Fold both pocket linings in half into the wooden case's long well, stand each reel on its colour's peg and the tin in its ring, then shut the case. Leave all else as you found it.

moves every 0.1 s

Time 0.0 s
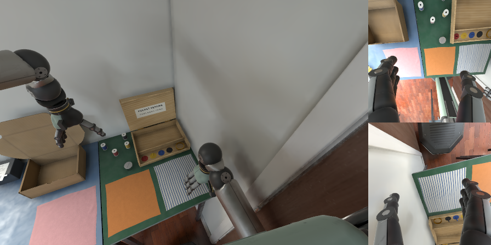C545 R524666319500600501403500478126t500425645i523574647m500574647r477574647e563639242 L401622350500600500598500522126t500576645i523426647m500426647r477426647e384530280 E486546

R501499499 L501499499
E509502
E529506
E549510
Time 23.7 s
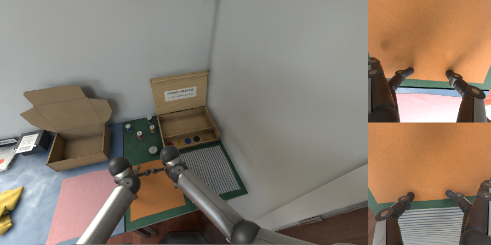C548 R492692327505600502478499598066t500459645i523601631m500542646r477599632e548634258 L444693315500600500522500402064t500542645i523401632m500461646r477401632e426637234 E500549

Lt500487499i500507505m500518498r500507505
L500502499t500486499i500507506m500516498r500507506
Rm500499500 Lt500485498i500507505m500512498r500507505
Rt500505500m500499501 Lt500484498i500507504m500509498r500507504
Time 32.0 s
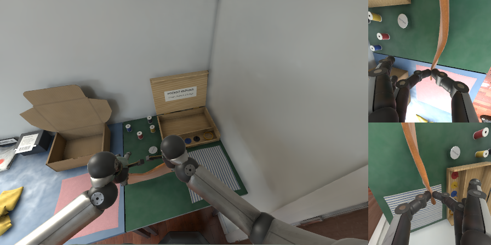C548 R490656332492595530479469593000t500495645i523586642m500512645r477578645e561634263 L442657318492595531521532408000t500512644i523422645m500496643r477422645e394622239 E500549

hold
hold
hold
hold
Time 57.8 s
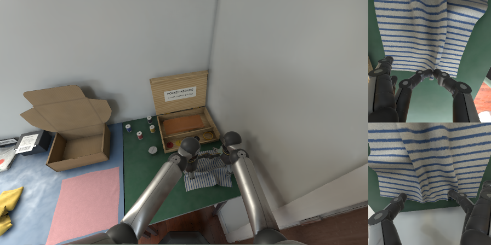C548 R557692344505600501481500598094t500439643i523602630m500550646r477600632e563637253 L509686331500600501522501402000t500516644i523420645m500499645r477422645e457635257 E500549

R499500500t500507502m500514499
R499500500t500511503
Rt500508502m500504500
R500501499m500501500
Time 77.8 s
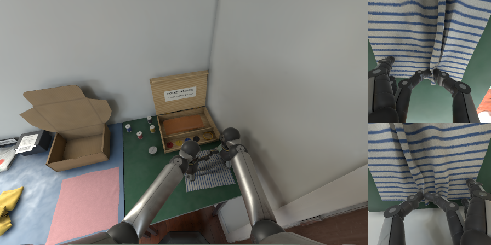C548 R557691348505600499478502598000t500479644i523580644m500496643r477577645e562635258 L510692331500600499522499403000t500515645i523422645m500498645r477416643e458634257 E500549

R499494499 L500494499
R499490499 L500491498
R499487499502500500500 L499487499501500500500
R500484498503500500500 L498484501502500500500
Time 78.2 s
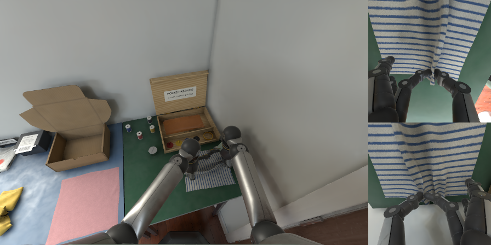C548 R557687348505600501478500597000t500479644i523578645m500496643r477577645e562635257 L510688331500600500522500403000t500515645i523422645m500498645r477416643e458635257 E500549

R500479497504500501500 L498480503504500501500
R499475498506500502500 L497476504506500502500
R498470500508500502500 L497471505507500502500
R498465501509500502500 L497466505509500502500
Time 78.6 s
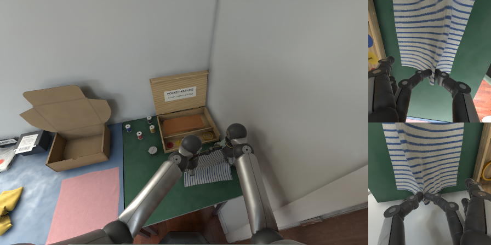C548 R556676348503599511478490597000t500479644i523578645m500496643r477577645e561636253 L509677334498599510522510403000t500515645i523422645m500498645r477416643e454635259 E500549

R497463502510500502500 L497463504510500502500
R497461503510500502500 L497462503510500502500
R497462504510500502500 L497462503510500502500
R497466504509501502500 L497467503508500502500
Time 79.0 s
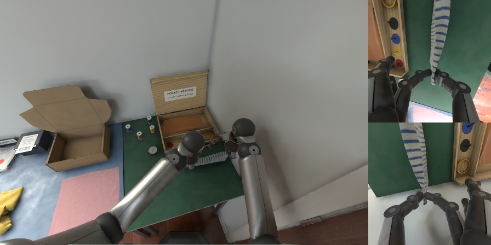C548 R555659350500596526479474594000t500479644i523578645m500496643r477577645e559637250 L508661336495597525522526406000t500515645i523422645m500498645r477416643e447634264 E500549

R497474502507500502500 L497474503506500502500
R498482501504500501500 L498483501504500502500m500513493
R499492500502500500500 L499492499502500501500
R500497500
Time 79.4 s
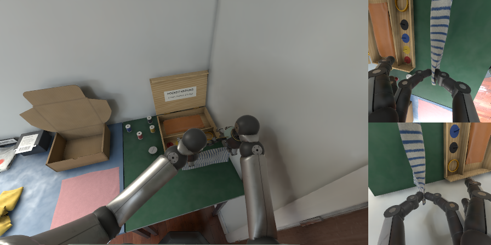C548 R555653350499595532479469593000t500479644i523578645m500496643r477577645e557637250 L507654337493595530521531407000t500515645i523422645m500498645r477416643e444632268 E500549

hold
hold
hold
hold
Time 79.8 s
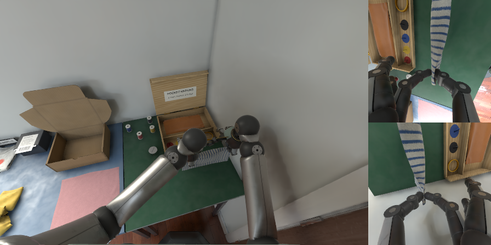C548 R555653350499595532479469593000t500479644i523578645m500496643r477577645e557637250 L507654337493595530521531407000t500515645i523422645m500498645r477416643e444632268 E500549

hold
hold
hold
hold
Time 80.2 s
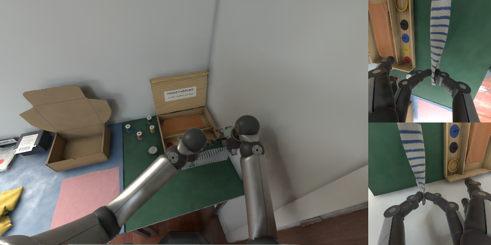C548 R555653350499595532479469593000t500479644i523578645m500496643r477577645e557637250 L507654337493595530521531407000t500515645i523422645m500498645r477416643e444632268 E500549

hold
hold
hold
hold
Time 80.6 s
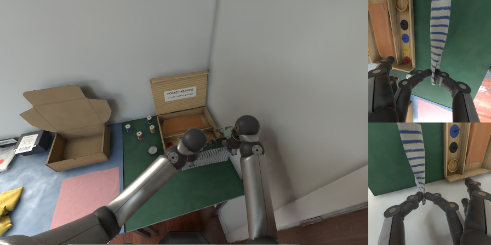C548 R555653350499595532479469593000t500479644i523578645m500496643r477577645e557637250 L507654337493595530521531407000t500515645i523422645m500498645r477416643e444632268 E500549

hold
hold
hold
hold
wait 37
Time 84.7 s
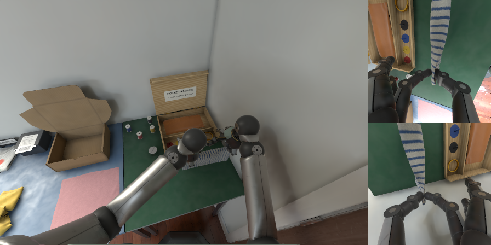C548 R555653350499595532479469593000t500479644i523578645m500496643r477577645e557637250 L507654337493595530521531407000t500515645i523422645m500498645r477416643e444632268 E500549

R496497504503500501500 L496497505503500500500
R492494511506500502500 L492494511506500501500
R486490520510499503500 L487490519510499503500
R481487529514498503500 L482488526514498504500
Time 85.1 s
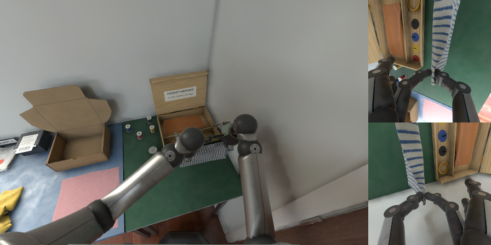C548 R551650358495590542479458588000t500479644i523578645m500496643r477577645e556637251 L503651344490591541521542412000t500515645i523422645m500498645r477416643e439631272 E500549

R478487534516498504500 L479487531516499504500
R477488536517498504500 L478488534516499504500
R478490538517499504500 L480491537516499503500
R481494541517499505500 L482495540516499503500
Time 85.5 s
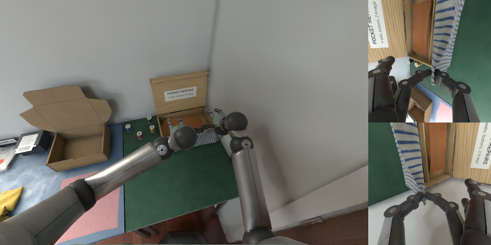C548 R541645375489577563480437575000t500479644i523578645m500496643r477577645e556636255 L495647360484577562520564426000t500515645i523422645m500498645r477416643e425621285 E500549

R483498545516500505500t500509498 L483498545515500504500
R483501547515500504500 L484501547514500504500
R483502549515500504500 L484503549514500503500
R484502548515500504500t500509497m500490495 L484503548514500503500
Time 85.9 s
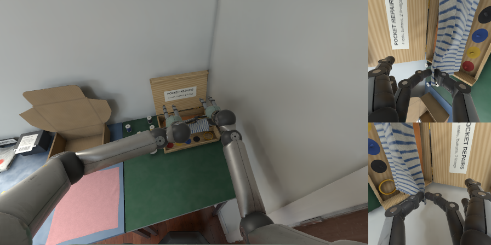C548 R534645397485561578484421559000t500480644i523578645m500497644r477577645e555633263 L487647382480561577516579441000t500515645i523422645m500498645r477416643e417606299 E500549

R485503545515500504500 L484504546513500503500
R486505543514500504500t500509497 L485504544512501503500
R488507538510500503500 L488507539509501502500
R490509533507500502500 L489509535507500502500e515489512
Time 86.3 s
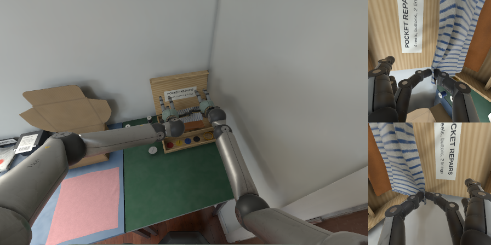C548 R529648416483546587488411545000t500480644i523578645m500497644r477577645e553629273 L481650401477547586512588455000t500515645i523422645m500498645r477417643e419594308 E500549

R491512529505500501500 L491512532505500501500
R493513526504500501500 L493512529503501501500
R493514523 L494514525
R494515518 L495514519
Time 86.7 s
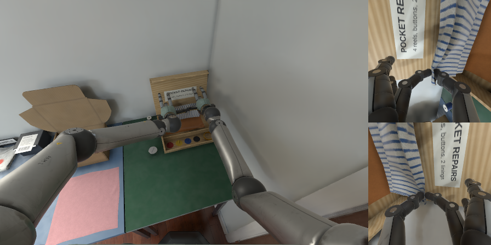C548 R526653427482542589489409541000t500480644i523578645m500497644r477577645e551622284 L478656414478543588511590459000t500515645i523422645m500498645r477416643e426593310 E500549

R496517510498500499500 L497517511498499499500
R499518502495500499500 L500518503495499498500
R501518495492500498500 L502517496492500498500
R502518491491500497500 L503517491490500498500
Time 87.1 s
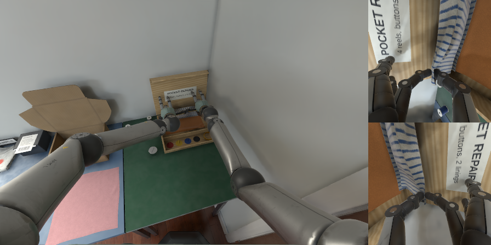C548 R525662428483550585487413548000t500480644i523578645m500497644r477577645e551617290 L478664415479551584513586451000t500515645i523422645m500498645r477417643e430597309 E500549

R503516488489500497500 L504515487489499497500
R503516487488501496500 L504514485488499497500e504507496
R503514487488501496500 L505513484487500497500e504506496
R504515486487500496500 L505514483487500497500
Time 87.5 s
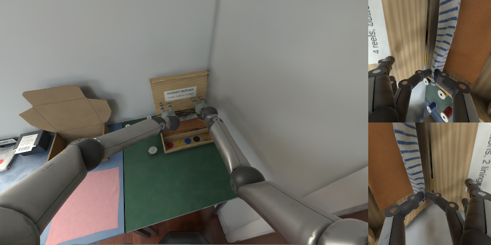C548 R526670423486565574483424563000t500480644i523578645m500497644r477577645e551617291 L480671409482566573517575436000t500515645i523422645m500498645r477417643e430600307 E500549

R504513485487500496500 L505514482487499497500
R504513485487500496500 L504513483487499497500
R504512484487500496500 L503512485487500496500
R505512483487500496500 L503511485487500496500
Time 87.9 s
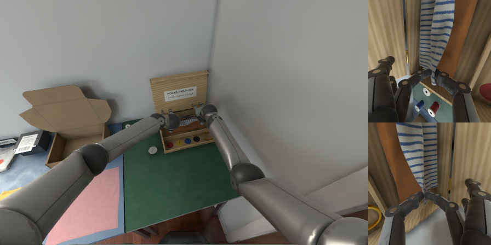C548 R528676416490579560479439577000t500480644i523578645m500497644r477577645e550615292 L481678402486580559520560423000t500515645i523422645m500498645r477417643e432604304 E500549

R505511484487500496500 L504510485487500497500
R504509486488501497500 L503509487488500497500
R503507489491501498500 L503507490491500498500
R502504492494500498500 L502504492494500499500
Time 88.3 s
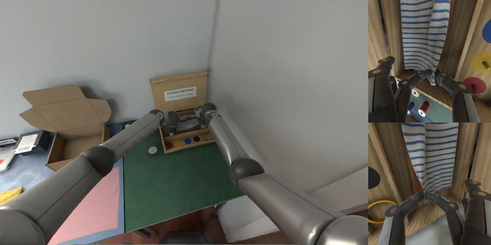C548 R530681411493588547478453585000t500480644i523578645m500497644r477577645e550612295 L483682396488588545522547414000t500515645i523422645m500498645r477417643e437606303 E500549

R501501495
L500499498
R500499498
R500499498
L500499499
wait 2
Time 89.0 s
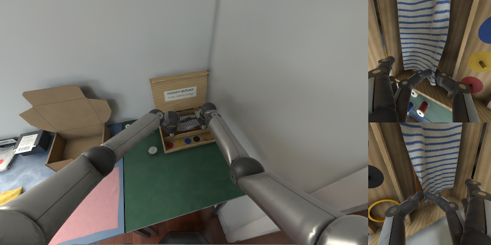C548 R530681411494589546478454586000t500480644i523578645m500497644r477577645e550612296 L483683396489589544522546414000t500515645i523422645m500498645r477417643e438606303 E500549

R501498497
hold
hold
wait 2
Rt500509497m500491495r500501500 L500498499i500499500m500512494r500492495
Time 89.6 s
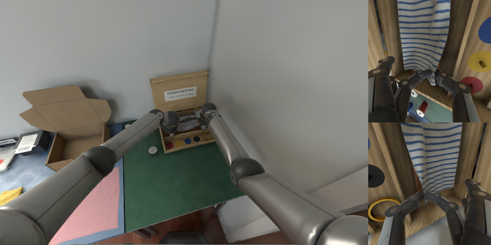C548 R530681410494589546478454586000t500480644i523578645m500497644r477577645e550612295 L483683396489589544522546414000t500515645i523422645m500498645r477417643e438606303 E500549

R500498499t500502499i500508496m500504500r500508497 Lt500499498i500491496m500499498r500493496
R500497499t500492500i500516491m500525503r500515492 L500496498t500512500i500483491m500480501r500488492
R501496499t500486501i500516491m500535503r500518489 L500495498t500520501i500481488m500470502r500486489
R501495498t500486501i500513491m500531502r500515490 L499495498t500519501i500484488m500472502
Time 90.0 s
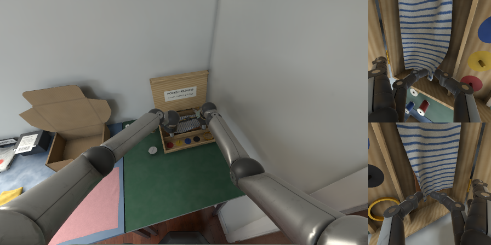C548 R530680411494589546477454586022t500475644i523591638m500515646r477591638e550612295 L483682396489589544522546414021t500522645i523407637m500483646r477405636e437606303 E500549

R501493498i500511492r500512491 L499493497r500494495
R502488496499500500500t500495500i500508493 L500487496i500493494m500493500r500496497
R503481494 L501482493499500499500i500493494m500498500e499497502
R505478486498500499500 L503479486498500499500i500496496
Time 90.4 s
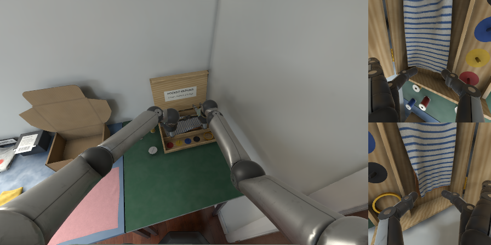C548 R531676409494589545477455586049t500466645i523602630m500533646r477602630e551614293 L483677394489589544523545414050t500534645i523399631m500467647r477398630e436606303 E500549

R508478477497500499500 L505478477497500499500r500499499
R512483466496500499500 L508483465495500499500
R516488456494500498500 L510487455494500499500
R517492450493500498500 L508491452494500500500
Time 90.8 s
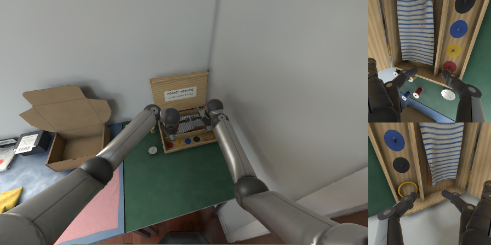C548 R535669395495592540477460589050t500465645i523603629m500533646r477602629e554623282 L486670380491592538523539411050t500535645i523398629m500467647r477399631e437614295 E500549

R515494448494500499500 L504493455494501500500e530531465
R507498447494500499500 L489495467496503503500e524527465
R500501447495500499500 L472497480498506506500e508519472
R493503447495500499500 L458499492500508507500e488512481
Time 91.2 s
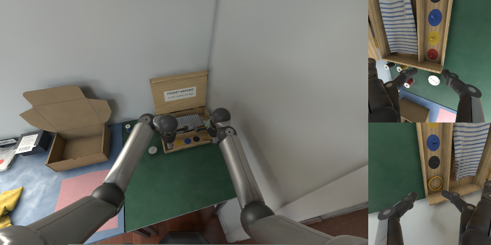C548 R538667373496594533476468591050t500465645i523603629m500533646r477602629e557632267 L481667367490593534517535408050t500535645i523398629m500467647r477399631e444626281 E500549

R488504445495500499500 L449500500501510509500e471506487
R487505446496501499500 L446499503501511510500e464501492
R488505446496500500500 L446499503501511509500
R488505445496500500500 L446499503502511509500
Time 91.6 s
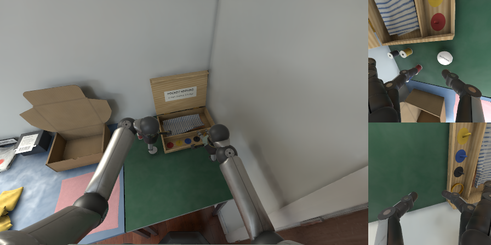C548 R534670349497596527476473593050t500465645i523603629m500533646r477602629e562637249 L458668368483591538497538407050t500535645i523398629m500467647r477399631e431628276 E500549

R488505447496500500500 L448499503502510509500e450490496
R490507447496500500500 L446499504502510509500e446484496
R493508450497500500500 L448499504502511509500e444478496
R497512454497500500500 L448499504502511509500e444473495
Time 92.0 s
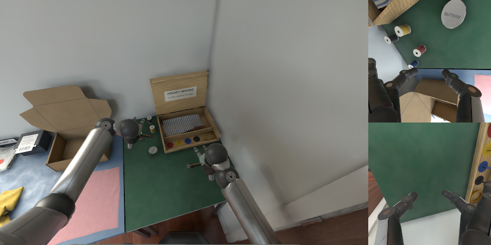C548 R529673327498597523476477594050t500465645i523603629m500533646r477602629e570638234 L434668371477587544477539411050t500535645i523398629m500467647r477399631e408621274 E500549

R502515461 L453499503502510507500e451472494
R504513472 L465498502501507505500e464478494
R504509483 L478499500501505504500
R503505492 L490499500
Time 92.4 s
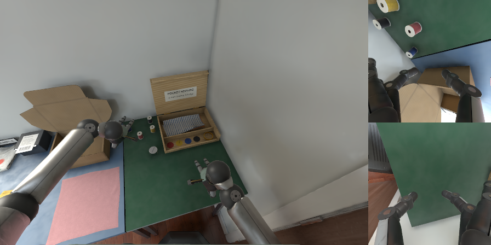C548 R530678315498598521476479595050t500465645i523603629m500533646r477602629e576636225 L418668373475584548464538415050t500535645i523398629m500467647r477399631e392612272 E500549

hold
hold
hold
hold
hold
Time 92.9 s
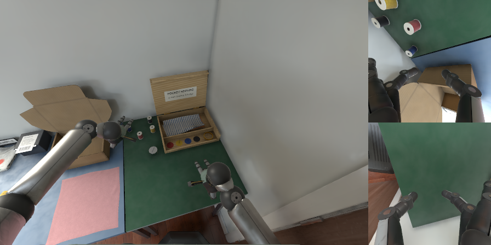C548 R530679314498598521476479595050t500465645i523603629m500533646r477602629e576636224 L417667373475584548463538415050t500535645i523398629m500467647r477399631e391611272 E500549

L502499498
R501500500
L502499499
hold
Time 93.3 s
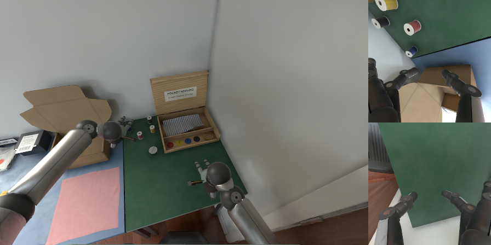C548 R530679314498598521476479595050t500465645i523603629m500533646r477602629e576636224 L418667372475584548463538415050t500535645i523398629m500467647r477399631e391611272 E500549

hold
hold
B500500495
B501499481
B502498463
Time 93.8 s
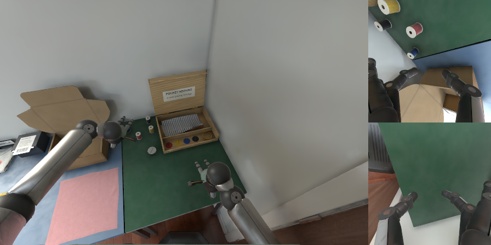C548 R530679314498598521476479595050t500465645i523603629m500533646r477602629e577636224 L418668373475584549463538415050t500535645i523398629m500467647r477399631e392611272 E500549

B503497450
B503497446
B502498452
B501499464
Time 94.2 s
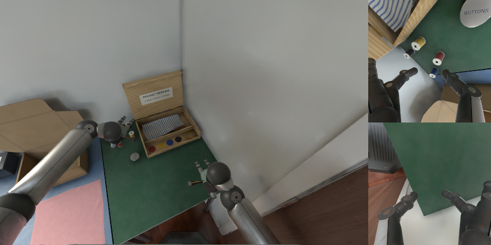C548 R530679314497598521476479595050t500465645i523603629m500533646r477602629e575636223 L418668372475584548463538415050t500535645i523398629m500467647r477399631e391611271 E500549

B501499483
hold
hold
hold
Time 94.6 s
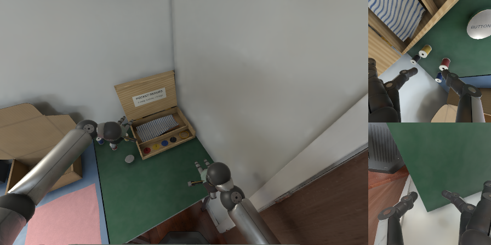C548 R530679314498598521476479595050t500465645i523603629m500533646r477602629e576636224 L418667372475584548463538415050t500535645i523398629m500467647r477399631e391611272 E500549

hold
hold
L493499501500502501500
L484500503500505502500
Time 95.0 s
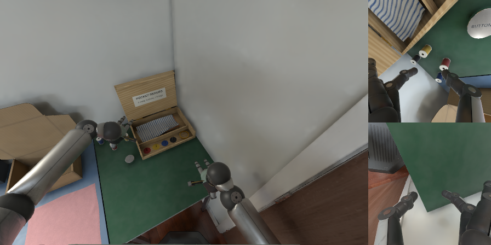C548 R530679314498598521476479595050t500465645i523603629m500533646r477602629e576636224 L417668373475584549462538415050t500535645i523398629m500467647r477399631e390611271 E500549

L471502506500509503500
L460503509499513504500
L452502511499515505500
L453503510500515505500
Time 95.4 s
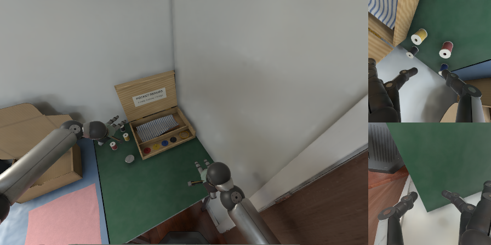C548 R530679314498598521476479595050t500465645i523603629m500533646r477602629e576636224 L401669377479583552446534423050t500535645i523398629m500467647r477399631e381602270 E500549

L455507509500514505500
L462511508500512504500
L470516507500509503500
L479519505500505502500
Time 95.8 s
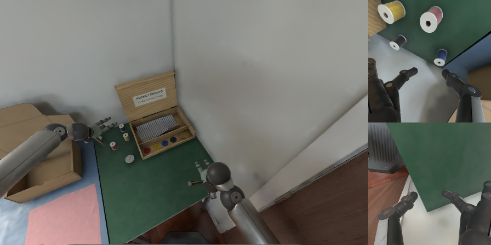C548 R530679314498598521476479595050t500465645i523603629m500533646r477602629e576636224 L383675382483582555431530434050t500535645i523398629m500467647r477399631e377597269 E500549

L488516502500503501500
L493510501
L498504499
L500500498500500501500
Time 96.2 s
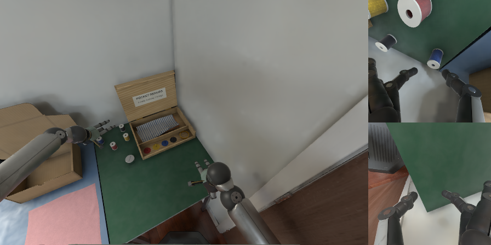C548 R530679314498598521476479595050t500465645i523603629m500533646r477602629e576636224 L379680382484582555429529436050t500535645i523398629m500467647r477399631e378598270 E500549

hold
hold
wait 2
L502499500
hold
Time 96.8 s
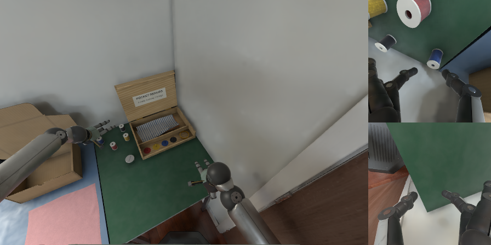C548 R530679314498598521476479595050t500465645i523603629m500533646r477602629e576636224 L380680383484582555429528436050t500535645i523398629m500467647r477399631e378598270 E500549

L501498500
hold
hold
hold
L501502499t500496500m500504500
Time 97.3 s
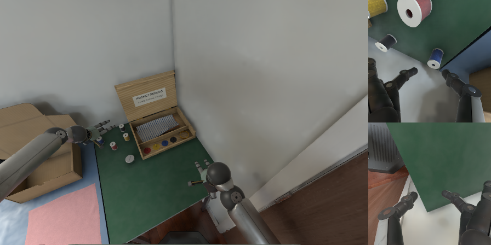C548 R530679314498598521476479595050t500465645i523603629m500533646r477602629e576636224 L379680383483582555429528436050t500535645i523398629m500467647r477399631e378598270 E500549

L501506498t500493500m500507500
L501511498t500490500m500510500
L500514499t500489500m500511500
L500514499t500492498i500502502m500512497r500500499
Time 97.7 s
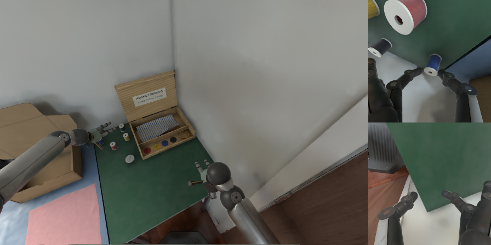C548 R530679314498598521476479595050t500465645i523603629m500533646r477602629e576636224 L379686383484582555429528436030t500525645i523398629m500478647r477399631e380600271 E500549

L501511499t500499500i500499500m500501500r500499498
L502507499t500496499m500505499
L501504499t500487496i500504503m500519493r500499499
Lt500477491i500506505m500533484r500501501
